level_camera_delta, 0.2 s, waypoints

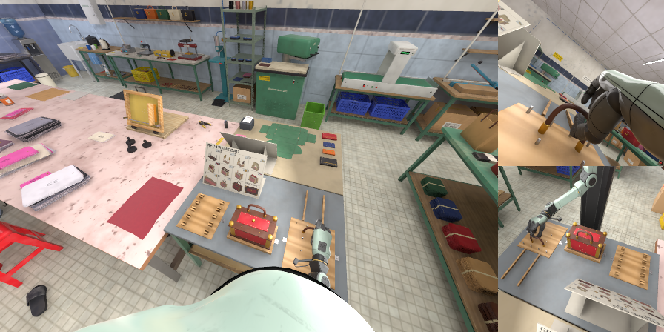R 358 866 380, 28 62 74, 22 -79 57, 15, tips 22 32 129, 23 80 131, 8 52 88, -13 48 79. Base. Head 23 46. Camera 940, 0 72 70, 100 0 0

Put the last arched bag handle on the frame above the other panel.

R500500500500500500501t500500500i500500500m500500501r500500500 B500500500
